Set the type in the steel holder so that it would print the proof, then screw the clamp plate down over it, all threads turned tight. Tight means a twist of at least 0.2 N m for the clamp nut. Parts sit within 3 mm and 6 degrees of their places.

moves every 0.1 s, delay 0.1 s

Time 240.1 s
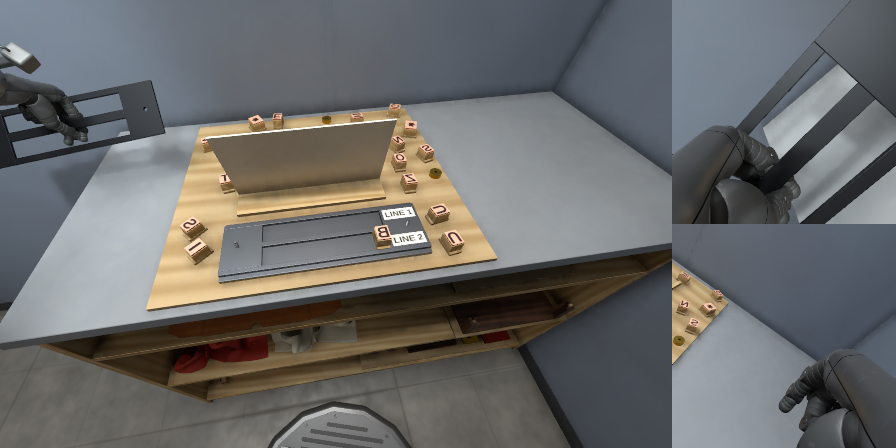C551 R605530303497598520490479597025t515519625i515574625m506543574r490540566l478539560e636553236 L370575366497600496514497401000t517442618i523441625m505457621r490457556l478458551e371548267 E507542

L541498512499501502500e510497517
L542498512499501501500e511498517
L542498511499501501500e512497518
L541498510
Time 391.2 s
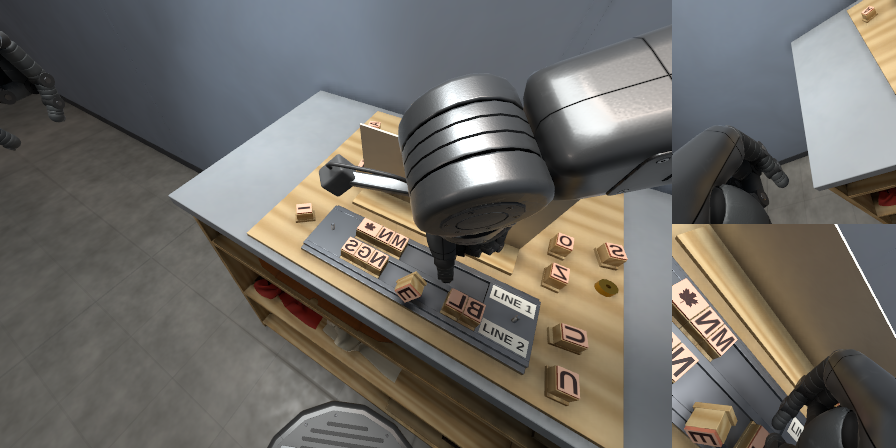C551 R534579293514595473551516585004t515533623i516561625m506544568r490542560l478540554e586499274 L410541319500600499472499404025t515481624i515425625m506457574r490460566l479461559e366540248 E507542

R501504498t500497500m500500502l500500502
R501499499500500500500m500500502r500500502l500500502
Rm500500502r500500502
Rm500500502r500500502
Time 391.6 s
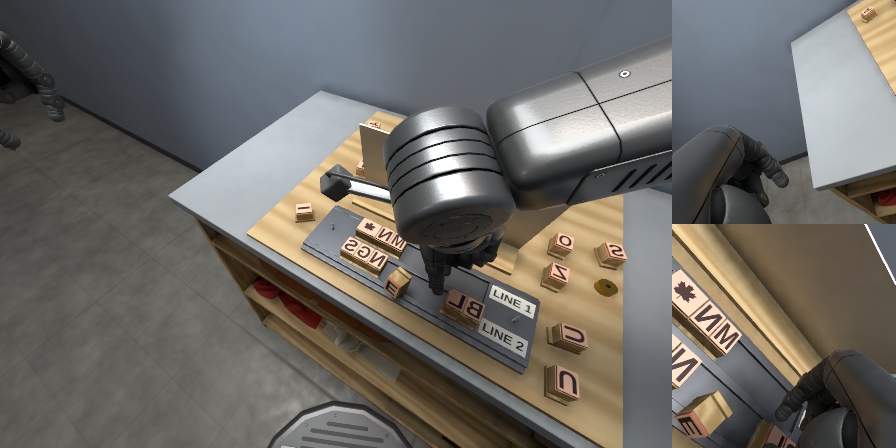C551 R534582293514595473553516583011t515529624i516565626m507543571r490540563l478540557e586499275 L410541319500600500472500404025t515481624i515425625m506457574r490460566l479461559e366540249 E507542

R501497499t500497500i500503499m500500502r500500502l501500501
R501488499501498501500t500492500i500509499
R502476499502496502500t500491500l500499501
R505462498504494502500l500499501
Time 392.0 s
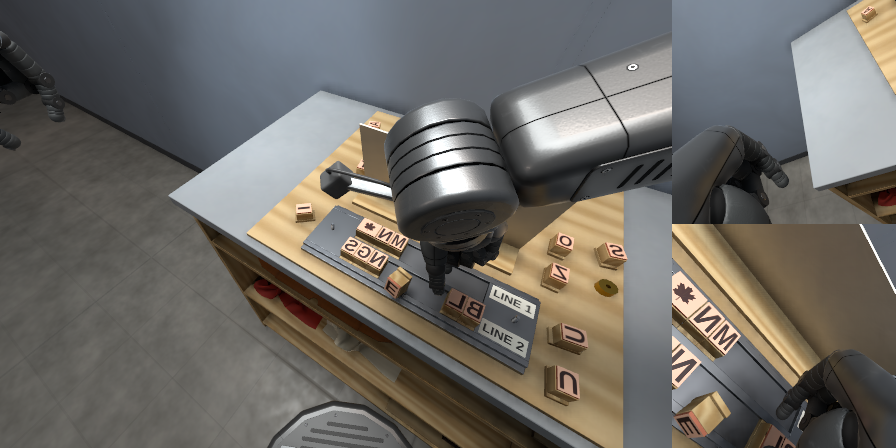C551 R534580293514595473552516584016t515525624i516568625m507543574r490540566l479540559e587499274 L410541319500600499472499404025t515481624i515425625m506457574r490460566l479461559e366540248 E507542

R510453498505492503500
R516447499505491503500
R522449500504491503500e534498464
R531452500504490504500i500501500e539506462
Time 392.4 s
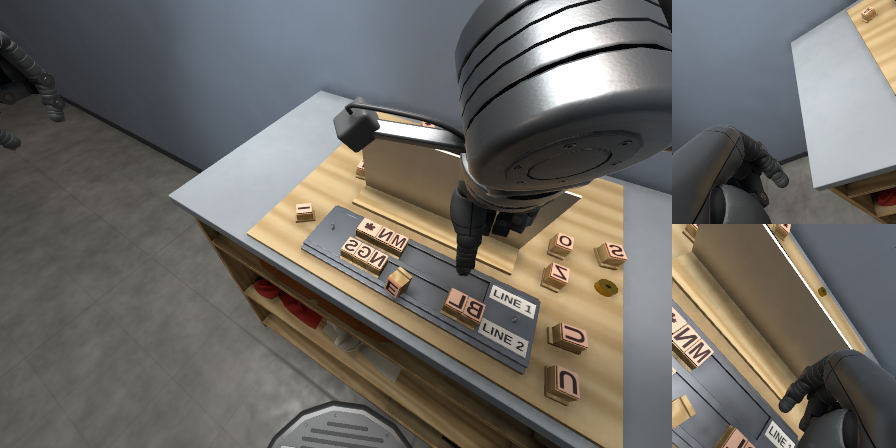C551 R537562293512597480543513589025t515519624i515574625m507543574r490540566l479539560e597496263 L410541319500600499472500404025t515481624i515425625m506457574r490460566l479461559e366540249 E507542

R539459501504490504500e543516463
R547466501504490503500e545526464
R552476502504490503500e542533465
R554484502504490503500
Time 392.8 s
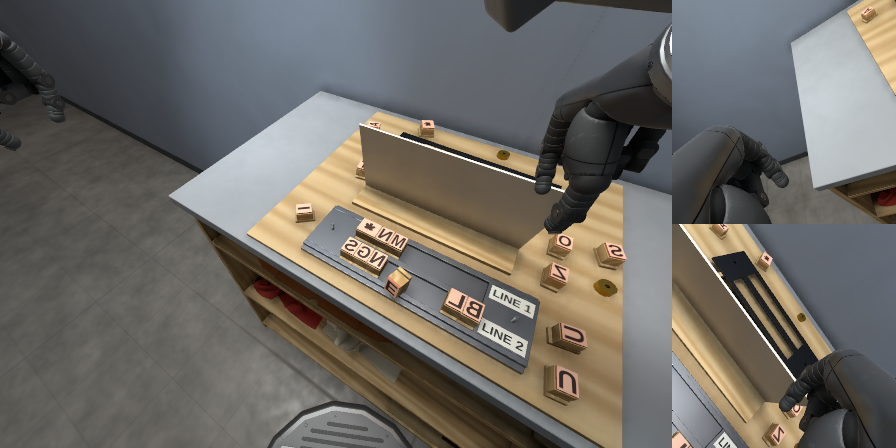C551 R552545294509599487529509595025t515519624i515575625m507543574r490540566l479539560e614502248 L410541319500600499472500404025t515481624i515425625m506457574r490460566l479461559e365540249 E507542

R556491503504490503500
R557496503503490503500
R558499503503490503500
R558500503503490503500
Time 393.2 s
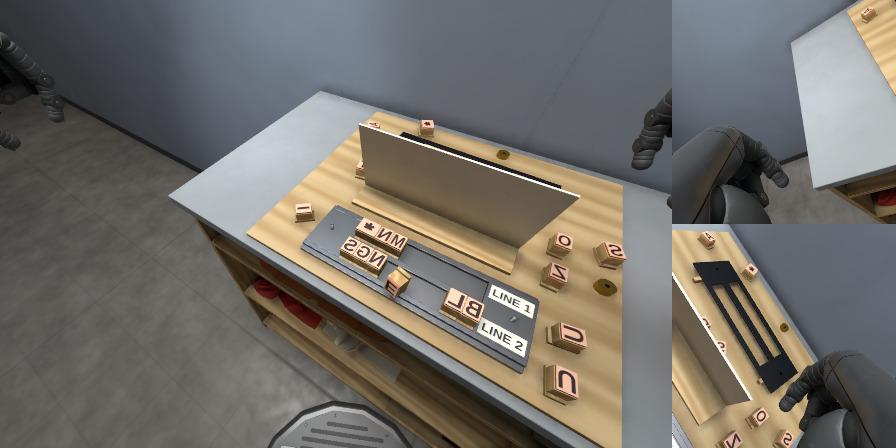C551 R574541296505600494515506599025t515519624i515575625m507543574r490540566l479539560e630520234 L410541320500600500472500404025t515481624i515425625m506457574r490460566l479461559e365540249 E507542

R558500502503490502500
R554499502503490502500
R549499502503491502500
R538500502502493501500
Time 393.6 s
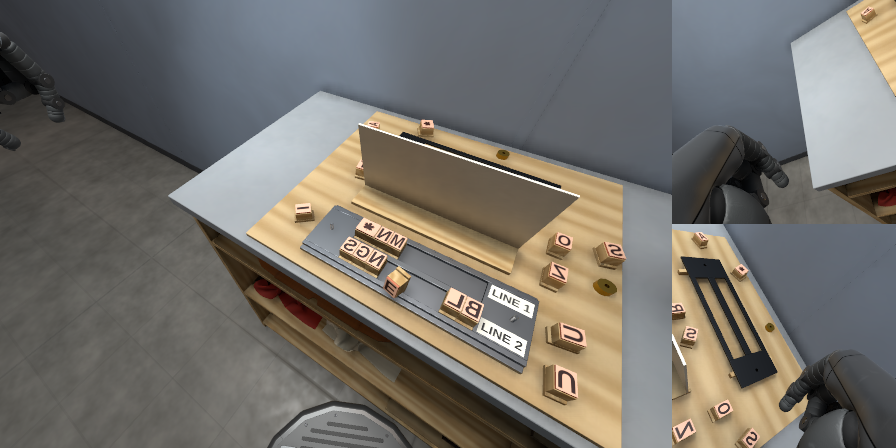C551 R597541298501600498500502600025t515519624i515575625m507543574r490540566l479539560e636536223 L410541320500600500472500404025t515481624i515425625m506457574r490460566l479461559e365540249 E507542

R526500501501495500500
R512499501
R503499501
hold
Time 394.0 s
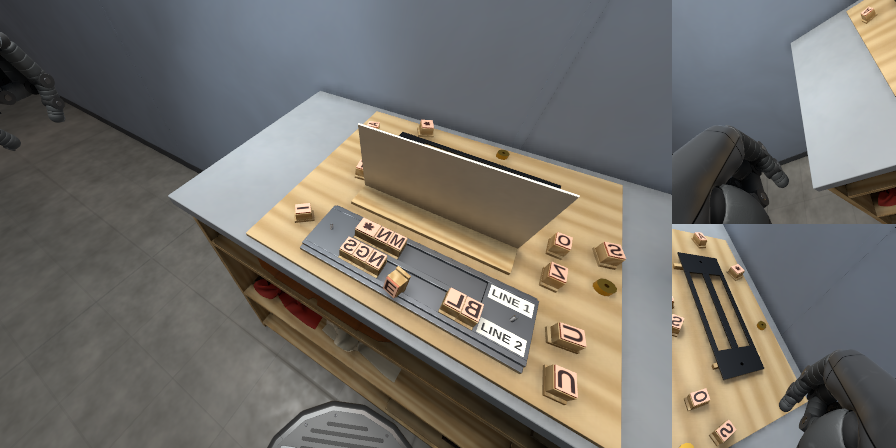C551 R609541298500600500493500600025t515519624i515575625m507543574r490540566l479539560e637541219 L410541320500600500472500404025t515481624i515425625m506457574r490460566l479461559e365540249 E507542

hold
hold
hold
B499500498
B493498487
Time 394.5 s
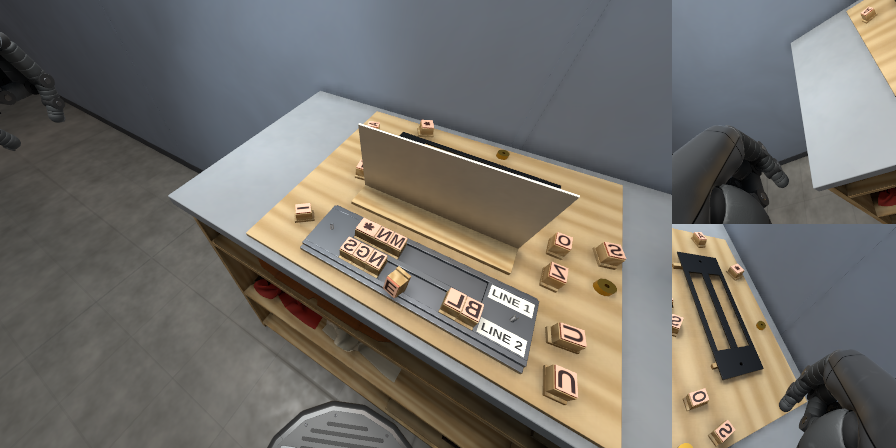C551 R609541298500600500493500600025t515519624i515575625m507543574r490540566l479539560e637541219 L410541320500600500472500404025t515481624i515425625m506457574r490460566l479461559e365540249 E507542

B483496469
B474494453
B468493443
B467493441
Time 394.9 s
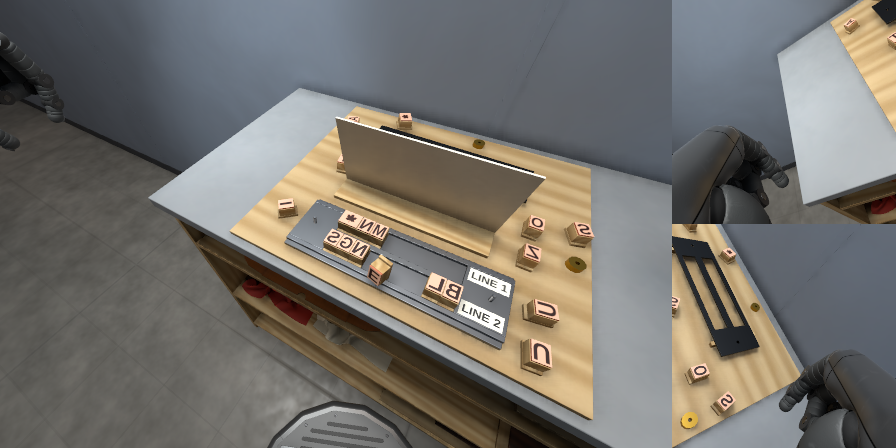C551 R609540298500600500493500600026t515519624i515575625m507543574r490540566l479539560e637541213 L410541319500600499472499404025t515481624i515425625m506457574r490460566l479461559e366540249 E507542

R500500500 B470493445
B477495457
B486497474
hold
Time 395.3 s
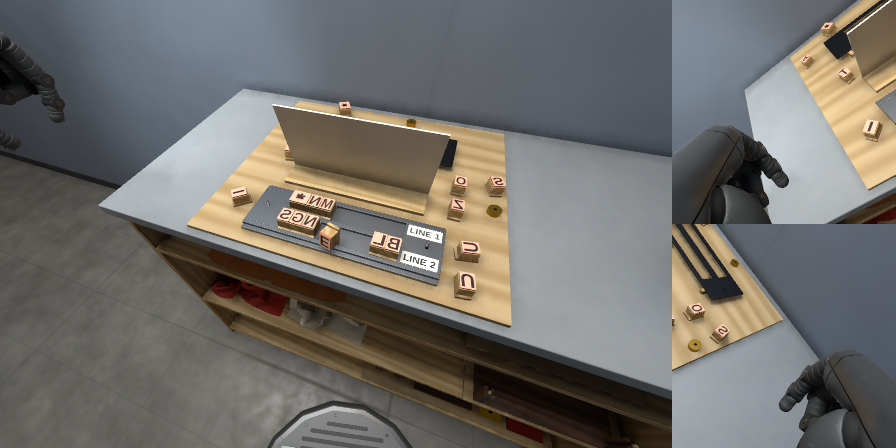C551 R609541299500600501493499600026t515519624i515575625m507543574r490540566l479539560e636541221 L410540320500600500472500404025t515481624i515425625m506457574r490460566l479461559e365541250 E507542

hold
hold
hold
hold
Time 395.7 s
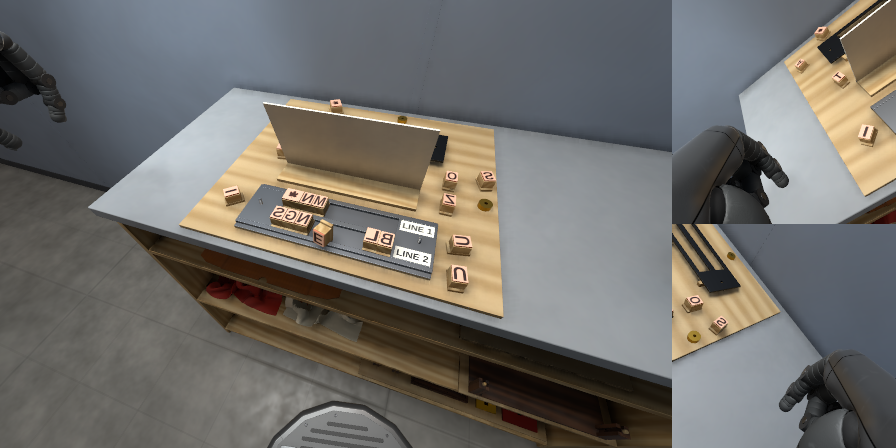C551 R609541299500600500493500600026t515519624i515575625m507543574r490540566l479539560e637541219 L410541320500600499472499404025t515481624i515425625m506457574r490460566l479461559e365540248 E507542

hold
hold
hold
R490500502500498499500t500501500
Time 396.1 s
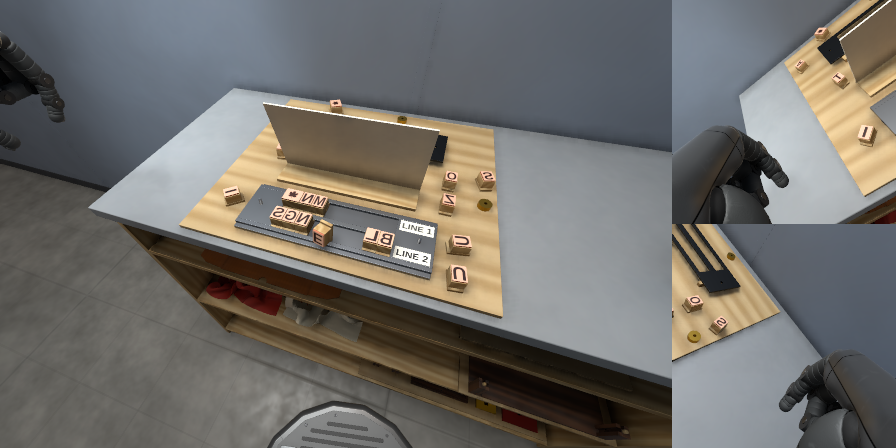C551 R609541298500600500493500600026t515519624i515575625m507543574r490540566l479539560e637541219 L410541320500600500472500404025t515481624i515425625m506457574r490460566l479461559e365540249 E507542

R479499502500496497500
R465499504501494495500t500505500i500496500m500500499r500500499l500500499
R454499505501492494500t500502500i500499500m499500500r500499500l501500500
R447500505501491493500r500499500
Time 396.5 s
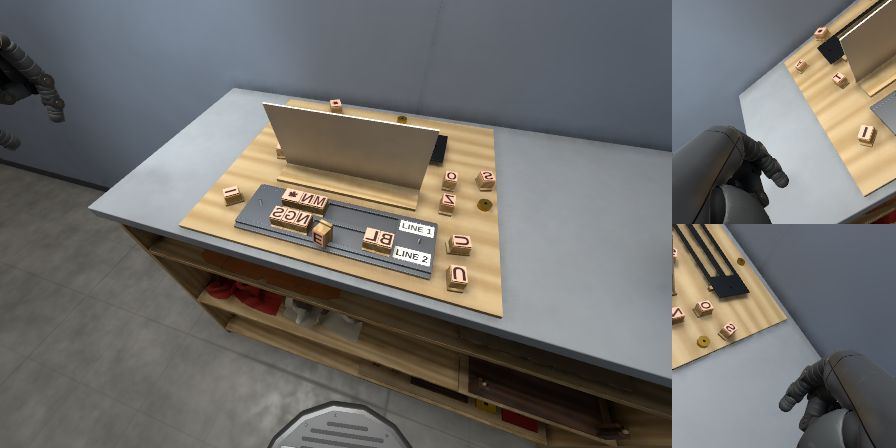C551 R601541299504600501488500599023t515520624i515574625m507543574r490540566l479539560e636539222 L410541320500600500472500404025t515481624i515425625m506457574r490460566l479461559e365540249 E507542

R444500506502490492500t500505499i500496499m500500499r500500499l500500499e492473523
R443500506503490492500t500499500i500501500m500500501r500501500l499500500e489470525
R443499505503490493500t500503500i500497500m501500500r500501499l500500499e486469528
R443499505503490493500t500507499i500493499m500500497r500500497l500501498e482468532
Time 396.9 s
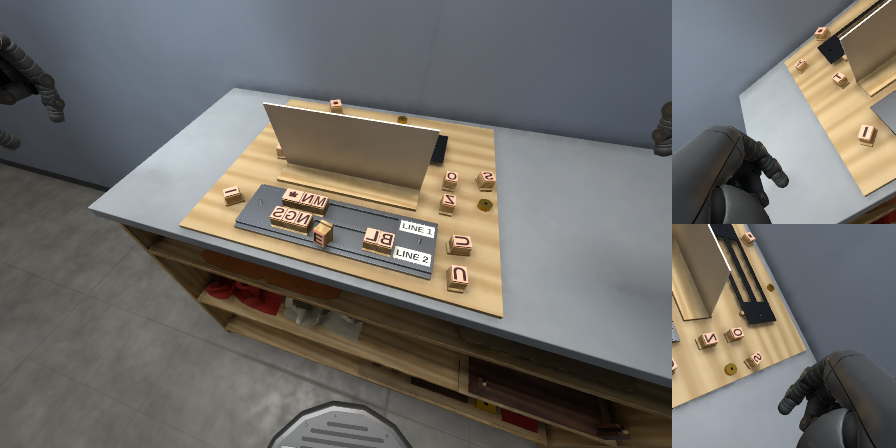C551 R579541301515599505475499597019t515524624i516572624m506543573r490540566l478539559e633528231 L410541320500600500472499404025t515481624i515425625m506457574r490460566l479461559e365540249 E507542

R443500505503490493500t501510498i501490498l501501497e478466532
R443500505503490493500t500498501i500502501m500500502r500500501l500500501
R444500505504490493500t499493502m500500502l500500502
R444500505504490494500t499492501m500500502
